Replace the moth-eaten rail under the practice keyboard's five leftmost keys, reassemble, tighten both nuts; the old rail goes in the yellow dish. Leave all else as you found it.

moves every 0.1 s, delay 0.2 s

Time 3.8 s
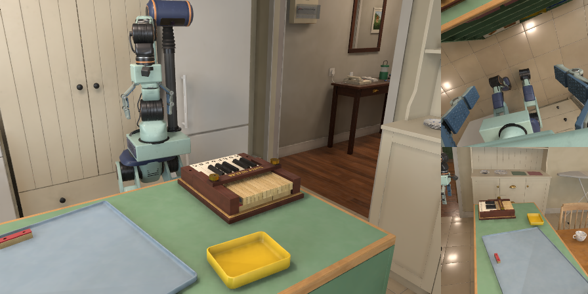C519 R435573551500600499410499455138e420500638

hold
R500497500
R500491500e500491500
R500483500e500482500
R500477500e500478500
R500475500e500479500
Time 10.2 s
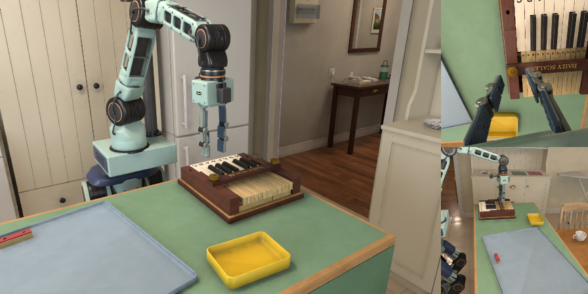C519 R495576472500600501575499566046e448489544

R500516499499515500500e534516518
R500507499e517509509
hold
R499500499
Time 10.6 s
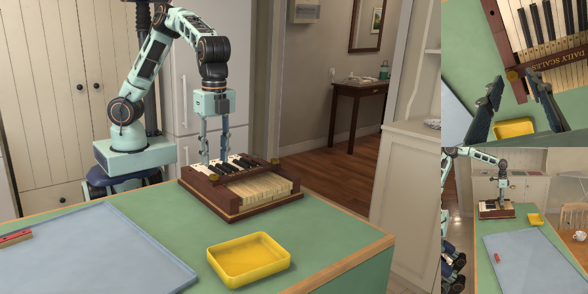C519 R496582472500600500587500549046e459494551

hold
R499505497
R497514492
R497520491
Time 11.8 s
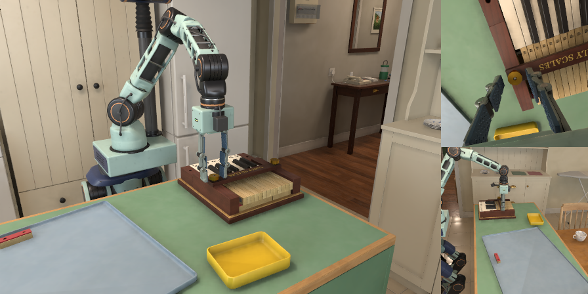C519 R495592469500600500587500549046e464498548

hold
hold
hold
hold
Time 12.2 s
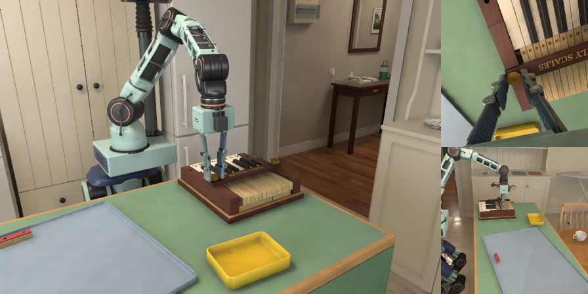C519 R495592469500600500588500548027e464498548

hold
R499500499500475500500
R499500500500450500500
R499500500500440500500
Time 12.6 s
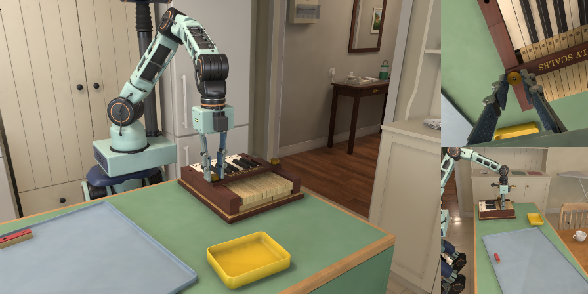C519 R495592469500600500581500559026e463497547

R499500500500439500500
R498500499500438499500
R498500499500439499500
R498500499500439499500
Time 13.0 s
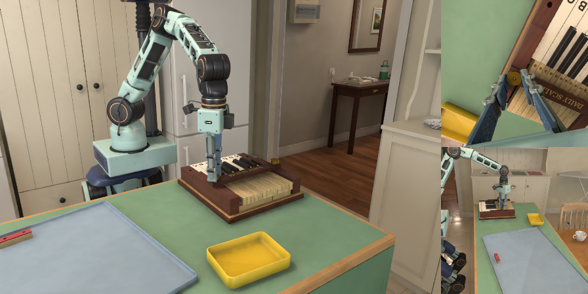C519 R495592469500600500516500599026e458495545

R499500499500440500500
R499500499500440500500
R499500499500439500500
R499500499500439499500
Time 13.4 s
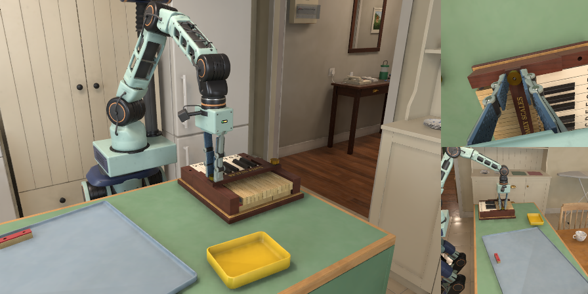C519 R495592470500600500425500566026e451492540

R499500499500439499500e493498495
R499500499500439499500
R499500499500439499500
R499500499500440499500
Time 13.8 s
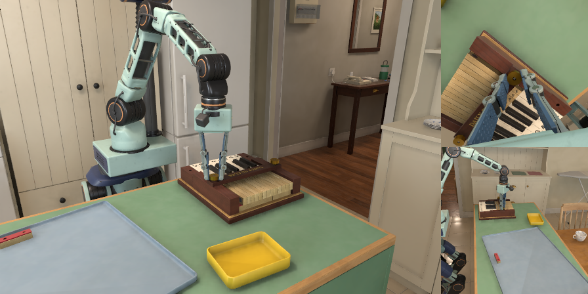C519 R495592470500600500400500494026e449492538

R499500499500439499500
R500500499500439499500
R500500499501440499500
R500500499501440500500
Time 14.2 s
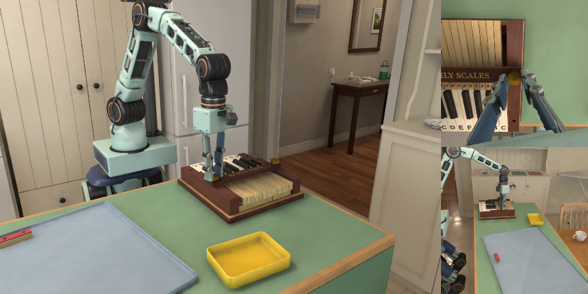C519 R495592469500600499443499418026e445491536

R500500499501439500500
R500500500501440499500
R500500500501440499500
R500500500501440500500
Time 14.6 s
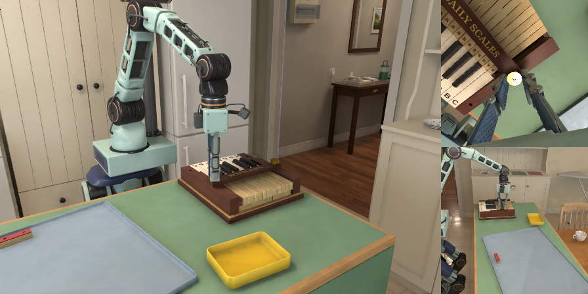C519 R495592469500600500529500404026e442491533

R500499500500440500500
R500499500500440500500
R500499500501440500500e495500495
R499499500501440500500
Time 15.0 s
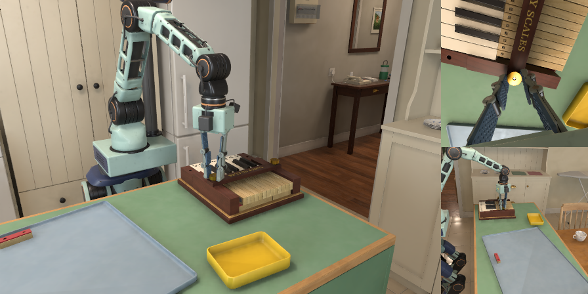C519 R495592469500600500593500463026e438491530

R499499500501443499500
R499499501500457499500
R499499501500472500500
R499500501501480500500
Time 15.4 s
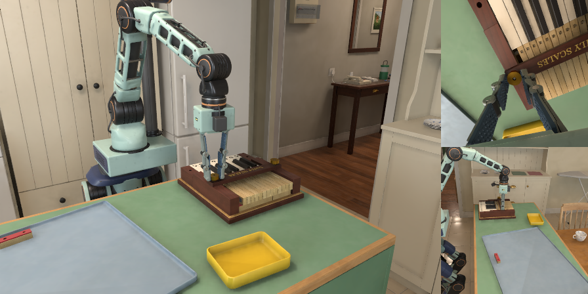C519 R495592469500600500587500550026e435491527

R499501501501481500500e484505483
R499501501501481500500e472509470
R499501501501482500500e468514464
R499500501501487500500e475513472
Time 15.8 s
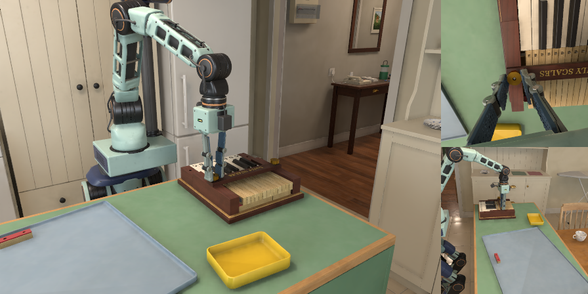C519 R495592469500600499571501571026e433492524

hold
R499500501501499500500
hold
R499500501501500500511
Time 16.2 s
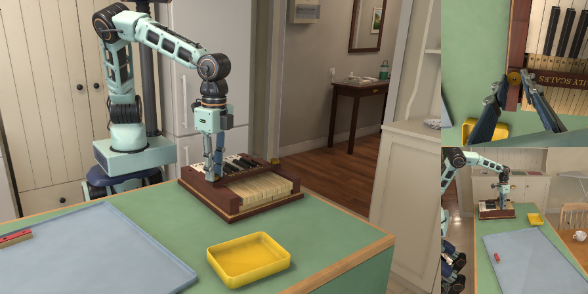C519 R495592469500600499559501581026e423496513

R499500501501502500500
R500500500500504500500
R500500500500519500500
R500500500500541500500
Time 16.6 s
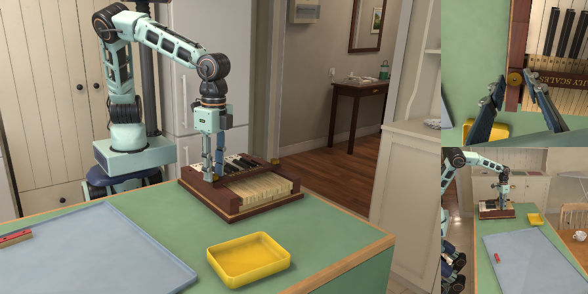C519 R494592469500600500560500580038e423496513

R500500500500555500500
R500500500500559500500
R500500500499560500500
R500500500499560501500
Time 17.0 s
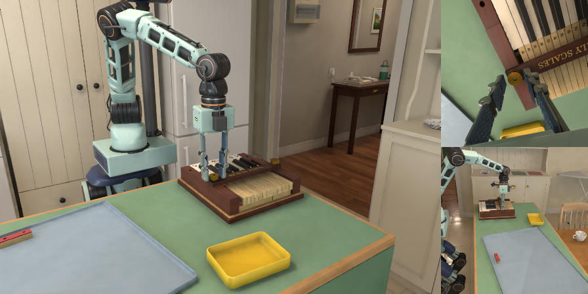C519 R495592469500600500595500530038e426494516

R500500501500560501500
R500500500500559500500
R500499500499560500500
R500500500500560501500
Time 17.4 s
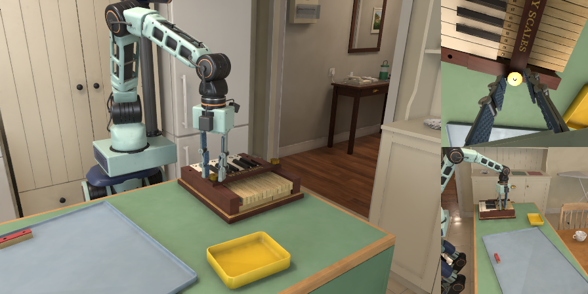C519 R495592469500600500576500435038e431492522

R500500500500560501500
R500500500500559500500
R500500500499560500500
R500500500500559501500
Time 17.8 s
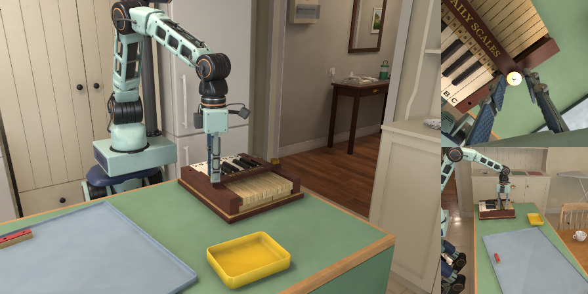C519 R495592469500600500508500400038e433492525

R500500500500560501500
R500500500500560500500
R500500500499560500500
R500500500500559501500
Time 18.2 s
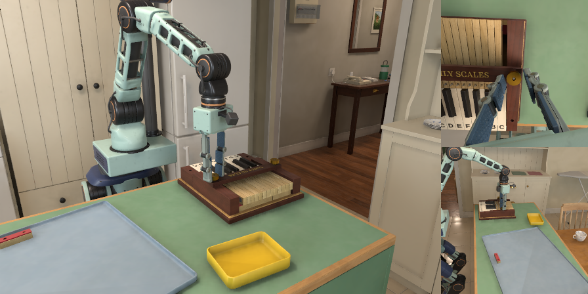C519 R495592469500600500427500431038e437491528

R500500500500559501500
R500500499500560500500
R500500500499559500500
R500500500499559501500
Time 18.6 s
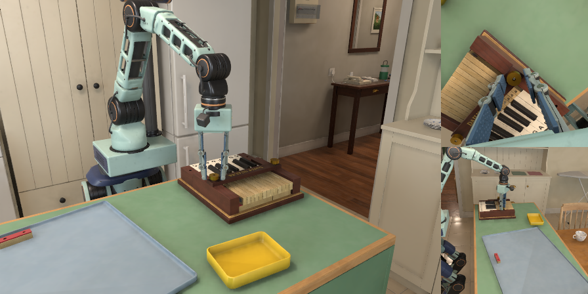C519 R495592469500600500401500513038e440491531

R500500500500560501500
R500500500500560500500
R500500500500560500500
R500500500500560501500e505500504
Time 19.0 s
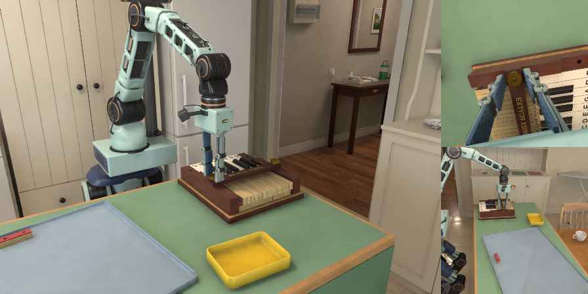C519 R495592469500600500457500590038e444491534

R500500500500560501500
R500500499499560501479
R500500500499544500500
R500500500500520500500
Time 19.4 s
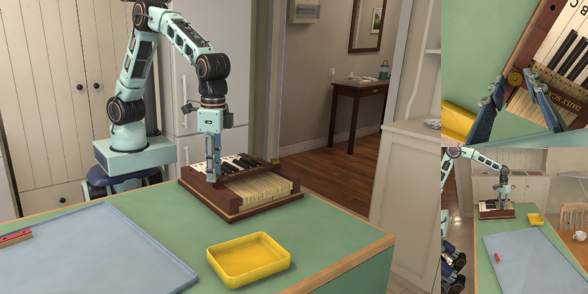C519 R495592469500600500544500590037e447491536

hold
hold
hold
hold
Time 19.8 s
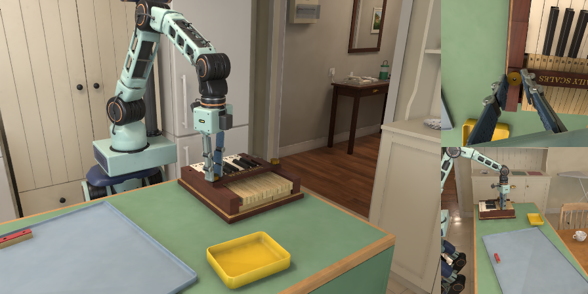C519 R495592469500600500559500580027e447491537

hold
R499500500500475500500
R499500500500450500500
R499500499500440499500
R499500499500439499500
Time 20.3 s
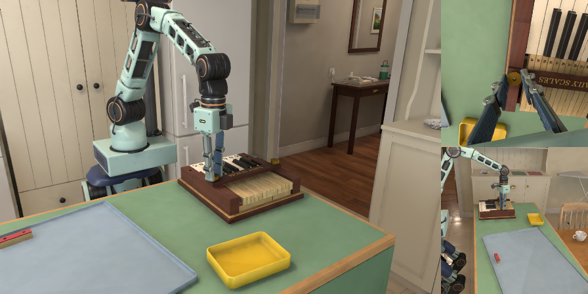C519 R495592469500600500548500588026e447491536

R499500499500440500500
R499500499500440500500
R499500499500439500500
R499500499500440500500
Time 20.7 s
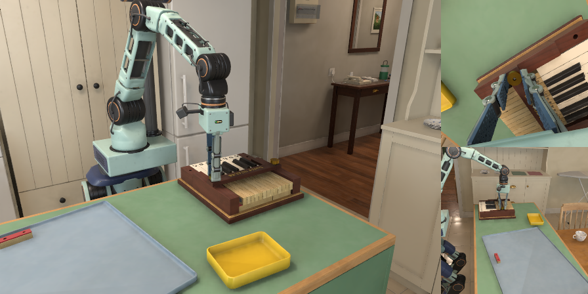C519 R495592469500600500451500587026e443491533

R499500499501440499500
R499500499501439499500
R499500499500440500500
R499500499500440499500
